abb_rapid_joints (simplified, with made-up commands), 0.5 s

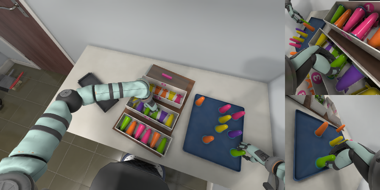R joints -4 47 15 100 98 -86 -19, 381 -437 70, 0 0 -100, 78 62 0, 20, tips 13 24 104, 18 56 105, 3 57 105. L joints 67 32 -73 78 107 -73 -29, 470 45 48, 8 24 -97, 22 94 26, 22, tips 13 -21 104, 17 -55 105, 4 -56 104. Torso joints 282. Base. Camera 237 -29 760, 39 17 -91, 31 -95 -5
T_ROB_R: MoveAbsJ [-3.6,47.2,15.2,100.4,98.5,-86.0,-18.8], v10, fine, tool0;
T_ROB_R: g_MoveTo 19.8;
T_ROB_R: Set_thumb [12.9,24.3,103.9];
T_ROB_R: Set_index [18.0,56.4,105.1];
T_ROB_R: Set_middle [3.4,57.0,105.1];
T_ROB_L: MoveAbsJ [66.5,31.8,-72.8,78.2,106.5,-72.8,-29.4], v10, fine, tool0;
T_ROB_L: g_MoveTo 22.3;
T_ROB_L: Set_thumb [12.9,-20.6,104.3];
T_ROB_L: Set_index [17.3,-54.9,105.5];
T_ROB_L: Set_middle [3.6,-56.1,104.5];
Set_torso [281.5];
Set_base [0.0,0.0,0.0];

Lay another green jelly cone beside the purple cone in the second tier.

T_ROB_R: MoveAbsJ [-3.5,47.2,15.2,100.4,98.5,-86.0,-18.8], v10, fine, tool0;
T_ROB_R: g_MoveTo 25.5;
T_ROB_R: Set_thumb [12.8,20.0,104.2];
T_ROB_R: Set_index [18.0,57.6,105.3];
T_ROB_R: Set_middle [3.3,58.3,105.1];
T_ROB_L: MoveAbsJ [66.4,31.6,-72.8,77.9,106.4,-72.7,-29.7], v10, fine, tool0;
T_ROB_L: g_MoveTo 33.0;
T_ROB_L: Set_thumb [11.8,-11.3,104.3];
T_ROB_L: Set_index [16.3,-57.6,105.5];
T_ROB_L: Set_middle [3.6,-59.0,103.3];
Set_base [0.1,-0.1,0.0];
